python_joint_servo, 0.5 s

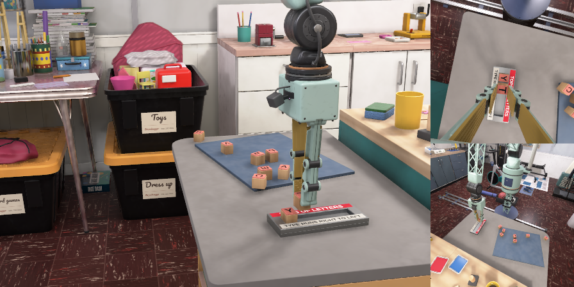R joints 2 60 102 0 18 -8, 801 -26 790, 0 0 -100, -11 99 0, 31. Torso joints 251. Base. Camera 466 -1060 1225, 14 95 -29, 99 -15 -2
arm.servo_j([0.032, 1.052, 1.782, -0.008, 0.307, -0.137])
arm.gripper.move(0.031)
torso.move(0.251)
base.move(0.000, 0.000, 0.000)

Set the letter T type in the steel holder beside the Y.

arm.servo_j([0.032, 1.085, 1.773, -0.008, 0.282, -0.136])
arm.gripper.move(0.026)
